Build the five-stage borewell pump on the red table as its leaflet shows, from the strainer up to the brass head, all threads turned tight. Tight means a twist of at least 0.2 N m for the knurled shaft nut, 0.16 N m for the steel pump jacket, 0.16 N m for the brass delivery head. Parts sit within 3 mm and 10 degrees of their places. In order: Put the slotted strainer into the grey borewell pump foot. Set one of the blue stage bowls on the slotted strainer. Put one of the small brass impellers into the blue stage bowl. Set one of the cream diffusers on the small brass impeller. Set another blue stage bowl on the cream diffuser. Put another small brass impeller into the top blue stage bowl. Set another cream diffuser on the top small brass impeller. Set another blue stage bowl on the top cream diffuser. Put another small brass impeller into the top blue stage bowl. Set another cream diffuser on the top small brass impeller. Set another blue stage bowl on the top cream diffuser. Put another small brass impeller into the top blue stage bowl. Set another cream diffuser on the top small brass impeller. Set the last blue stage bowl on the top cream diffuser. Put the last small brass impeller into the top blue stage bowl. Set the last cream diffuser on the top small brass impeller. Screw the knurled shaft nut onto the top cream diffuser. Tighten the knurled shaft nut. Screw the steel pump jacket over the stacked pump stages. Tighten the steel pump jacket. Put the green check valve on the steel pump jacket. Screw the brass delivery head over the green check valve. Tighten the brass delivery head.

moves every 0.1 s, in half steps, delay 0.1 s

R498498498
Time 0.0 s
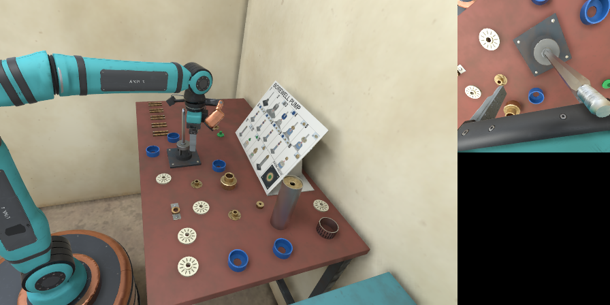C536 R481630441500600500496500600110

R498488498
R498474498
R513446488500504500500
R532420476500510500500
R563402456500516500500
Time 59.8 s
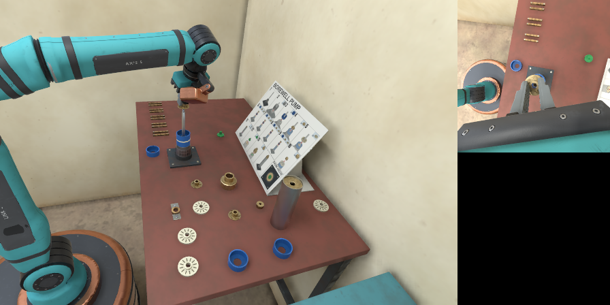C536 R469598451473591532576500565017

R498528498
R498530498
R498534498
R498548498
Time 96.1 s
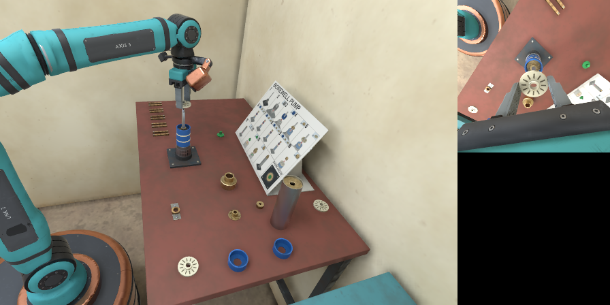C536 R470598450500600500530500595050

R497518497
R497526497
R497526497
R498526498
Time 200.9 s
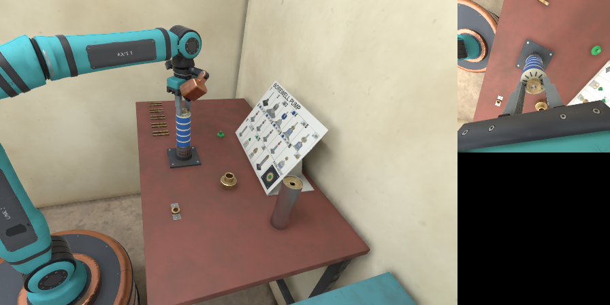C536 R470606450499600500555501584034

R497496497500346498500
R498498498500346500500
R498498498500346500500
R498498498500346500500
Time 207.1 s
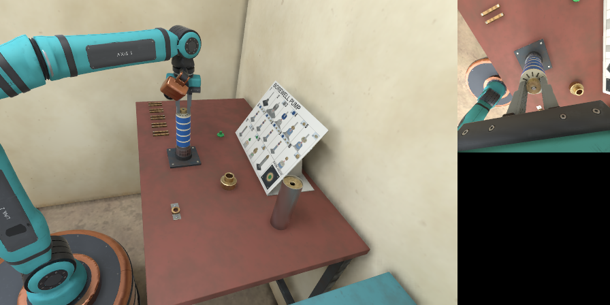C536 R470606450500600500599500515036

R497496497
hold
hold
R498482498
R503466495502496500500
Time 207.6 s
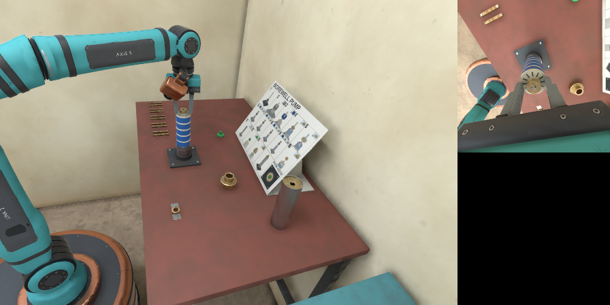C536 R470606450501600500599499515039

R521440478500490500500
R547426455500482500500
R577424429500472500500
R602434408500464500500
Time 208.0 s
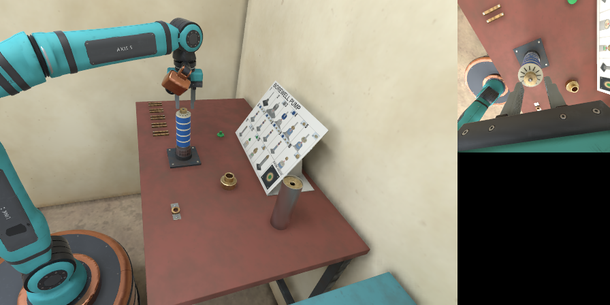C536 R473599448500600500598500519039

R617452395500456500500
R625466388500450500507
R628478385500446500500
R630486383498444498512
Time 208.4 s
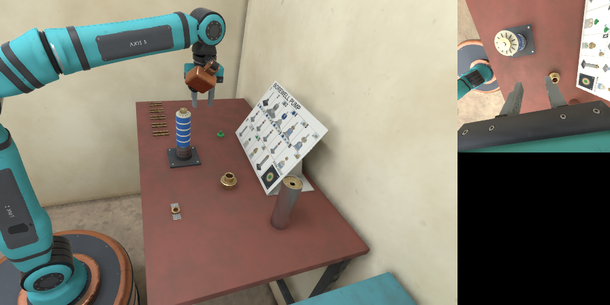C536 R490591434500600501592500539046

R630496383498442498500
R630502383498440498513
R630508383498438498500
R630512383498438498508
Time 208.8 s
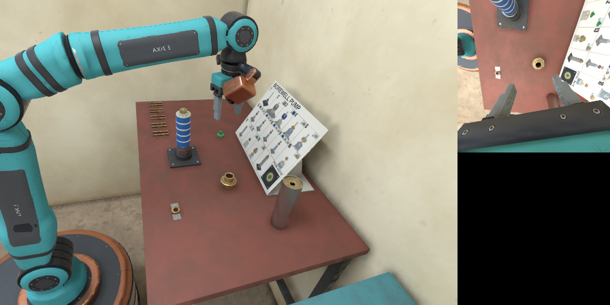C536 R510589416499600501576500565071

R630518383498440498500
R630524383498444498500
R630532385498446498500
R627540387498450498500
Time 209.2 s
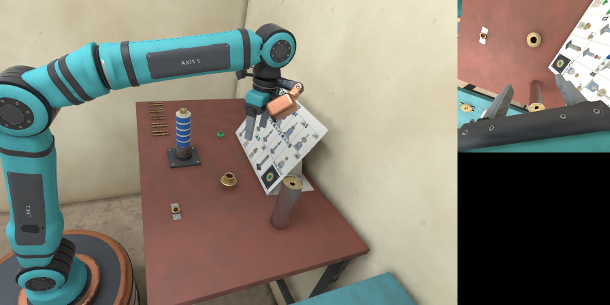C536 R531592399500600501551500586079

R619552395498456500500
R605560404498464500500
R577562429500474500500
R549554455500482498500
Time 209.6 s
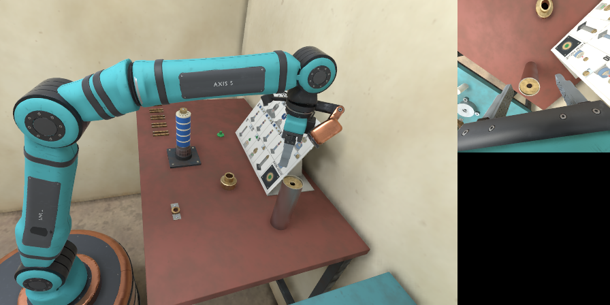C536 R550599383500600500528500596079

R521536478
hold
hold
hold
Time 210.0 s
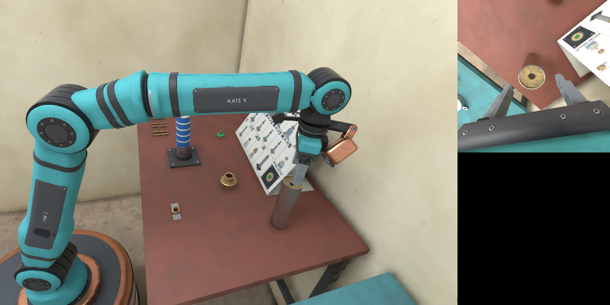C536 R557606377500600501520499598079

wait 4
R498498502
hold
hold
R496514499
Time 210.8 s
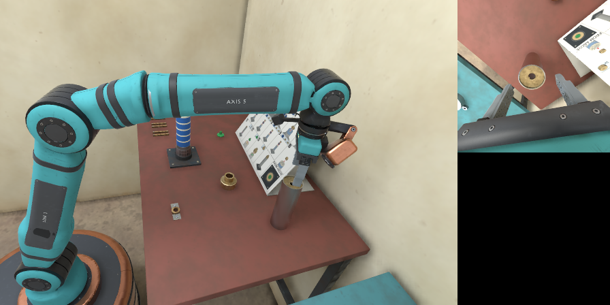C536 R557607377500600500520500598079

R495532495
R495556495
R497570495
R496580499
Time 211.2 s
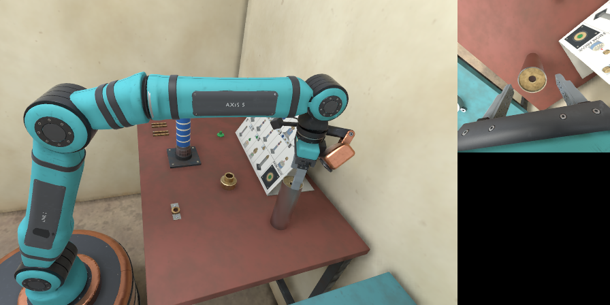C536 R556611377500600500520500598079

R498580500
R496566499
R498546500
R498526500
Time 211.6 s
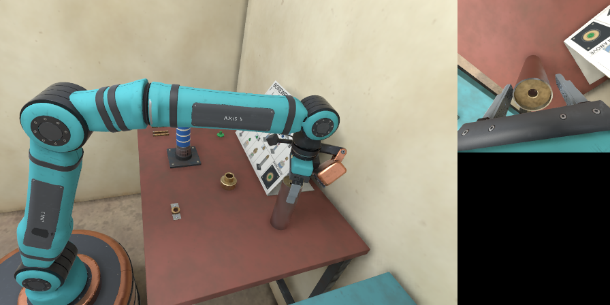C536 R556623377500600500520500598079

hold
hold
hold
R498496500498500500467
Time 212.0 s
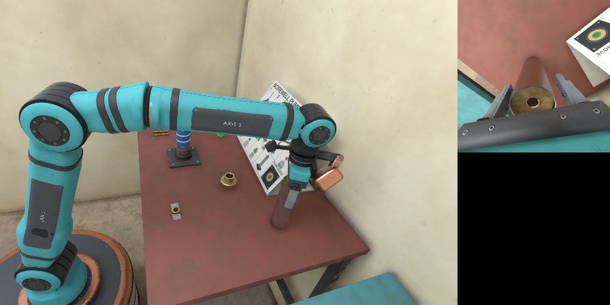C536 R556627377500600500520500598079

hold
hold
R498498500500500500500
hold
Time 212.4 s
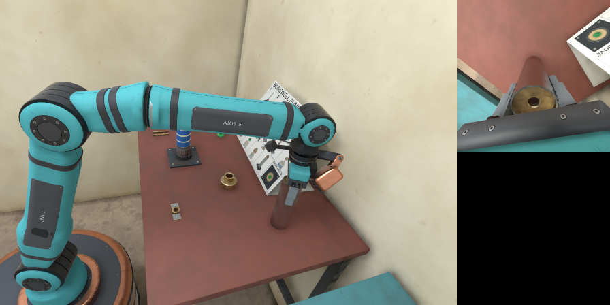C536 R556627377500600500520500598058

hold
R488488508500496500500
R478474518500490500500
R455446537500474500500
R435420553500460500500
R417400570500442500500
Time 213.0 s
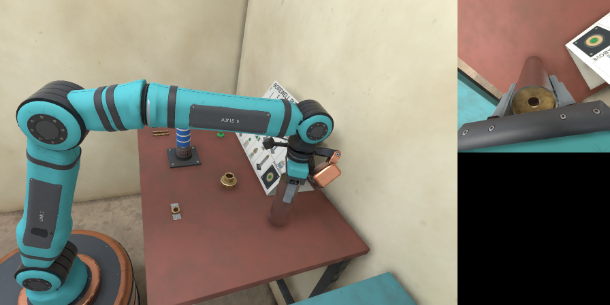C536 R554624379500600500516500599058

R407392580500428500500
R402390583502416500500
R399390586502408500500
R397396586502404500500
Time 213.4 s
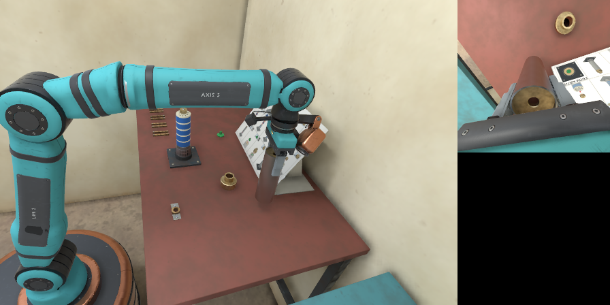C536 R541609390500600499481501598058

R398400584500402500500
R400408582500402500500
R402412583500400500500
R402416583502400502500
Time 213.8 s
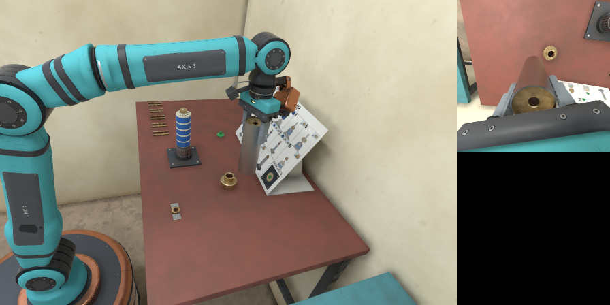C536 R525594403501600499435501576058

R400420582502400502500
R400424584502402502500
R395426587500402500500
R390430592500402500500
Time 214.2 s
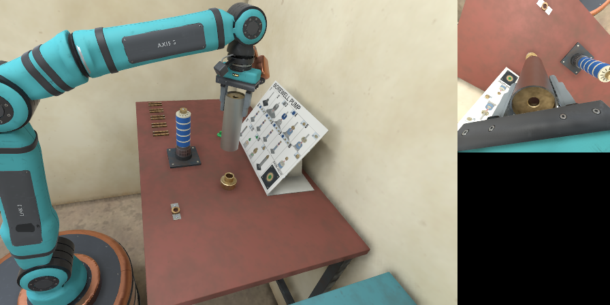C536 R510582416500600500405500532058

R385434596500402500500
R380442601502406500500
R377450604502410502500
R377464604502420502500
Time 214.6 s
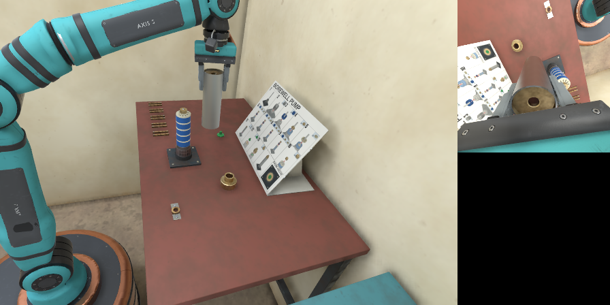C536 R493572430501600499402501480058

R382476597502432502500
R405488577500452500500
R430494556502468500500
R458498532
